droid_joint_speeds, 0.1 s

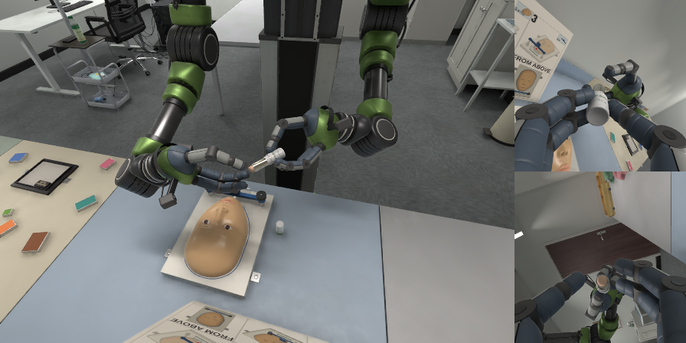R joints 3 6 63 123 -103 88, 450 -15 1094, -13 99 -7, -18 -9 -98, 31, tips 0 -25 145, 12 23 147, -12 24 147. L joints 2 -28 99 117 -82 15, 391 40 1099, 75 -65 -8, -43 -58 70, 10, tips 0 14 145, 12 -14 146, -12 -11 146. Torso joints 822. Base. Camera 736 121 1425, -65 -23 -72, -28 96 -5

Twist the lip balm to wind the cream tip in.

[-0.12, -0.17, 0.22, 0.04, 0.12, -0.02, 0.80, 0.000, 0.000, 0.000, 0.000, 0.000, 0.000, 0.000, 0.000, 0.000, 0.00, 0.00, 0.00, 0.00, 0.00, 0.00, 1.00, 0.000, 0.000, 0.000, 0.000, 0.000, 0.000, 0.000, 0.000, 0.000, 0.000, 0.000, 0.000, 0.00]
